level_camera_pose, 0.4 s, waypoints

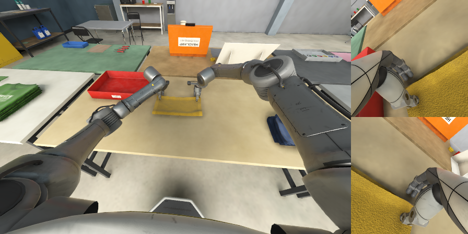R 152 553 676, -1 100 -9, 7 9 99, 48, tips 13 19 134, 25 83 135, 7 83 135, -11 84 131. L -107 554 691, -1 100 -9, -8 -9 -99, 47, tips 13 -19 135, 25 -83 136, 7 -83 136, -11 -83 131. Base. Head 6 49. Camera 579, 0 76 66, 100 0 0
R538638419499600491507509599048t500500500i500500500m500500500r500500500 L473638423499600491492491401047t500500500i500500500m500500500r500500500 B500500500 E500500

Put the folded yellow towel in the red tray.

R538639419499600491507509599049 L473639423499600491492491401048t500501499 B501500500 E497500
